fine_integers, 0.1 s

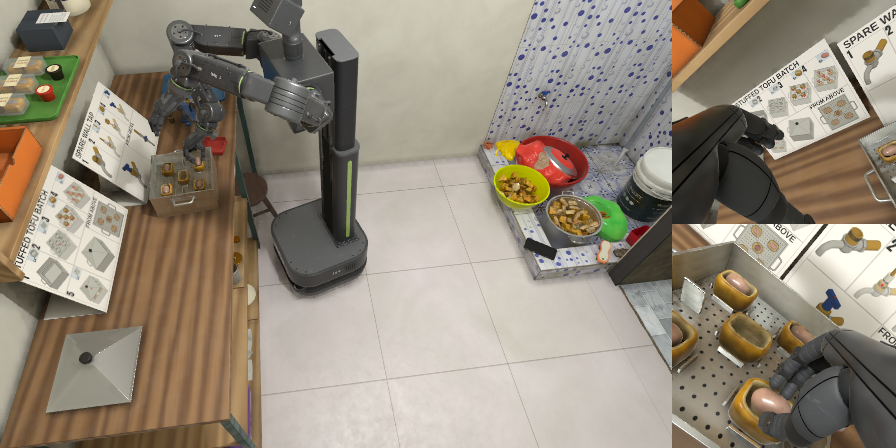R 453 -53 107, 3 12 -99, 98 -18 0, 19, tips 13 22 104, 20 54 105, 5 53 105, -9 34 51, -18 33 47. L 487 142 436, 0 0 -100, -100 0 0, 81, tips 13 10 103, 18 -89 104, 3 -90 105, -11 -90 102, -24 -88 86. Base. Camera 476 1242 1266, -25 -55 -80, -91 42 0
45283,-5339,10694,-23536,-19564,-1517,1945,1314,2176,10432,2017,5432,10502,526,5328,10536,-876,3433,5150,-1799,3306,4713,48736,14228,43604,22205,-22203,-21,8060,1262,1034,10330,1774,-8903,10426,332,-8952,10525,-1055,-9012,10209,-2367,-8786,8575,0,0,0

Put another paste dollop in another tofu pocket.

45293,-5361,10685,-23537,-19559,-1513,2721,1314,1776,10432,2017,5932,10501,526,5928,10536,-876,3433,5250,-1729,3302,4758,48750,14218,43602,22212,-22210,-41,8060,1262,1034,10330,1774,-8903,10426,332,-8952,10525,-1055,-9012,10209,-2367,-8786,8575,1,4,2
